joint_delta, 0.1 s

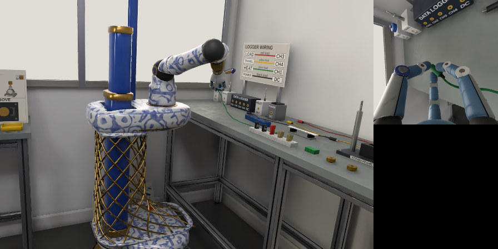R joints 80 72 100 141 94 -39 22, 454 92 987, 47 53 -71, -48 -51 -71, 14, tips 0 -20 147, 10 3 145, -15 3 147. Torso joints 525. Base. Camera -533 -1438 1190, 45 86 -23, 89 -44 7

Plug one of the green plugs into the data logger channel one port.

R402431511513381488751486i488498494m512500495 B500500500
